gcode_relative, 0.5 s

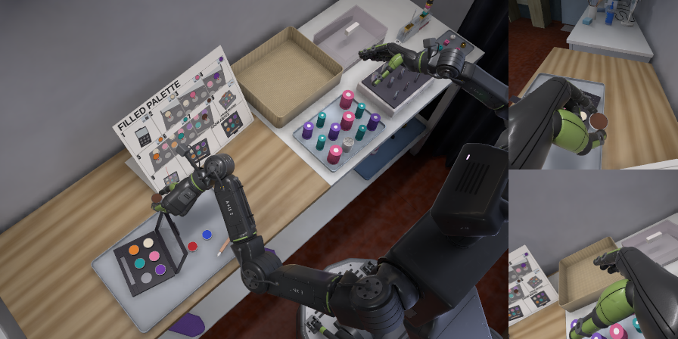R 504 -306 295, 41 75 -52, 86 -51 -7, 96, tips 15 -12 123, 21 106 124, 4 106 125, -13 107 122, -28 104 102. L 637 388 168, 63 27 -72, 39 -92 0, 15, tips 15 -26 124, 15 -67 125, 7 -45 63, -10 -43 56, -22 -42 51. Base. Camera 72 558 1378, 33 -32 -89, -67 -74 1

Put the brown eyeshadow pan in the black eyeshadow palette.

T1 G91 G1 X-0.2 Y0.4 Z0.2
T2 G91 G1 X-49.4 Y101.6 Z-22.5 A-0.6 B1.5 C-4.3 S0.0
T2 M100 (thumb) 0.1 6.7 1.9
T2 M100 (index) -1.5 -6.7 2.0
T2 M100 (middle) 0.0 1.1 1.0
T2 M100 (ring) 0.1 0.2 2.3
T2 M100 (little) 0.6 1.0 2.0
